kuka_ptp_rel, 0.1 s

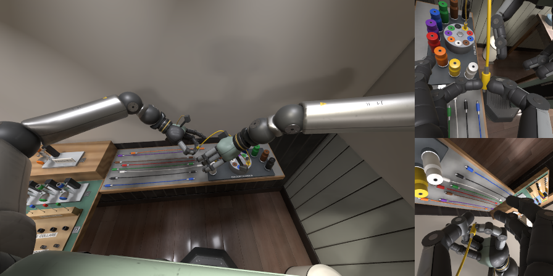R joints 112 38 -120 123 -24 7 30, 456 31 1058, 5 68 -74, -84 42 34, 30, tips 0 -24 145, 23 41 147, 0 23 146, -23 41 147. L joints 82 51 -88 99 -52 36 154, 510 80 1045, -17 -78 -60, -97 2 25, 4, tips 0 13 128, 23 -77 145, 0 -9 130, -23 -89 140. Torso joints 785. Base. Camera 136 7 1512, 69 6 -72, 8 -100 0

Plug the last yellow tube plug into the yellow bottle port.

R: PTP_REL {A1 0.11, A2 0.59, A3 0.36, A4 1.92, A5 -0.08, A6 -3.02, A7 5.02}
R: GRIP(29.9)
L: PTP_REL {A1 -0.34, A2 0.73, A3 0.36, A4 1.16, A5 0.78, A6 -1.39, A7 0.41}
L: GRIP(0.0)
